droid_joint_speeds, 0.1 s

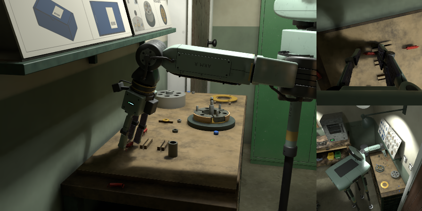R joints -59 103 83 90 73 79 12, 811 63 904, 22 -22 -95, -70 -71 0, 46. Torso joints 583. Camera 995 932 1244, -28 -92 -27, -95 30 -1

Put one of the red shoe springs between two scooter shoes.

[0.00, 0.00, 0.00, 0.00, 0.00, 0.00, 0.00, 0.76, 0.000]
